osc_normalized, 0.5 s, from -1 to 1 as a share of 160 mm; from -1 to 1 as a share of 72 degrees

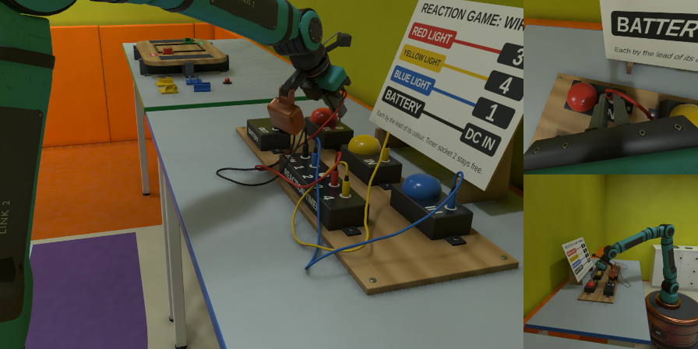R 828 324 98, 59 15 -79, 25 -97 0, 10. Camera 174 -626 418, 41 83 -39, 90 -44 1

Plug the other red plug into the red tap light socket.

[0.009, 0.005, -0.076, 0.000, 0.000, 0.000, 1.00]
